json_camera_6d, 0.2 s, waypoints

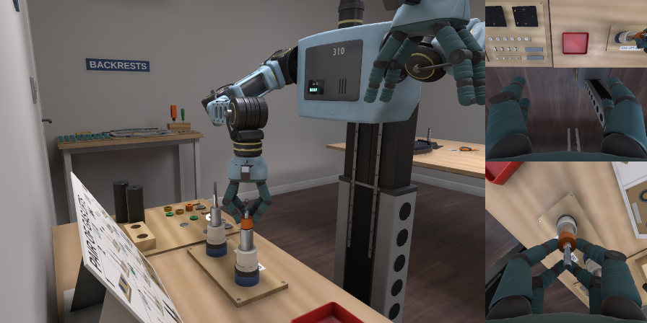R 11 116 707, 0 98 21, -100 -1 6, 18, tips 19 -16 130, 19 19 131, -19 5 130, -19 -5 130. L 242 -92 438, 1 98 21, -51 -18 84, 112, tips 19 66 131, 19 -66 131, -19 -66 131, -19 66 131. Base. Camera 416, 0 -98 -21
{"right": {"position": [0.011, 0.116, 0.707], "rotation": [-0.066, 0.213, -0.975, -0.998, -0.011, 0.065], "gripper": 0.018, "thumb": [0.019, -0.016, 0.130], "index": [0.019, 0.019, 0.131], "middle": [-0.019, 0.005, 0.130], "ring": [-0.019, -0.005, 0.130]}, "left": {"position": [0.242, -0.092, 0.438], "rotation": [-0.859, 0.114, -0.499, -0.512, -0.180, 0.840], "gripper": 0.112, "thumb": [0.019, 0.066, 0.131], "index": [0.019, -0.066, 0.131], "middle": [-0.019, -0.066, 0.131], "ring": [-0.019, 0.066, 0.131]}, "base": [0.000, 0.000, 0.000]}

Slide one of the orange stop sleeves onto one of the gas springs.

{"right": {"position": [0.012, 0.117, 0.707], "rotation": [-0.066, 0.210, -0.976, -0.998, -0.013, 0.065], "gripper": 0.003, "thumb": [0.019, -0.008, 0.128], "index": [0.019, 0.005, 0.126], "middle": [-0.019, -0.006, 0.124], "ring": [-0.019, 0.006, 0.124]}, "left": {"position": [0.242, -0.092, 0.438], "rotation": [-0.859, 0.114, -0.499, -0.512, -0.180, 0.840], "gripper": 0.112, "thumb": [0.019, 0.066, 0.131], "index": [0.019, -0.066, 0.131], "middle": [-0.019, -0.066, 0.131], "ring": [-0.019, 0.066, 0.131]}, "base": [0.000, 0.000, 0.000]}
